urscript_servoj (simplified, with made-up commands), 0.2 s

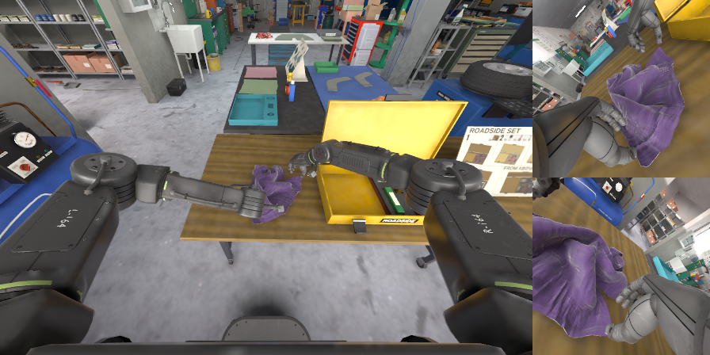R joints 80 29 -103 63 97 -32 -24, 658 -132 873, 11 -8 -99, 61 79 0, 34, tips 13 16 105, 18 63 106, 3 63 105, -10 64 102, -23 65 92. L joints 82 24 -111 110 36 -77 106, 484 33 873, 0 1 -100, -100 -8 0, 34, tips 12 -16 104, 18 -62 105, 4 -62 105, -11 -63 102, -23 -65 92. Torso joints 752. Base. Head 0 48. Camera 134 -1 1420, 67 0 -74, 0 -100 0
right: servoj([1.3888, 0.5083, -1.8060, 1.1058, 1.6984, -0.5524, -0.4256])
right: rq_move(147)
right: set_thumb([0.013, 0.016, 0.105])
right: set_index([0.018, 0.063, 0.106])
right: set_middle([0.003, 0.063, 0.105])
right: set_ring([-0.010, 0.064, 0.102])
right: set_little([-0.023, 0.065, 0.092])
left: servoj([1.4260, 0.4130, -1.9431, 1.9137, 0.6208, -1.3436, 1.8476])
left: rq_move(148)
left: set_thumb([0.012, -0.016, 0.104])
left: set_index([0.018, -0.062, 0.105])
left: set_middle([0.004, -0.062, 0.105])
left: set_ring([-0.011, -0.063, 0.102])
left: set_little([-0.023, -0.065, 0.092])
set_torso([0.752])
set_base([0.000, 0.000, 0.0000])
set_head([-0.0011, 0.8300])

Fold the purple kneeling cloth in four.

right: servoj([1.3253, 0.4751, -1.7928, 1.0350, 1.7176, -0.5193, -0.4864])
right: rq_move(149)
right: set_thumb([0.013, 0.016, 0.104])
left: servoj([1.4031, 0.3801, -2.0085, 1.8571, 0.5793, -1.2902, 1.8954])
left: set_thumb([0.013, -0.016, 0.104])
left: set_index([0.018, -0.063, 0.105])
left: set_middle([0.004, -0.063, 0.105])
set_torso([0.753])
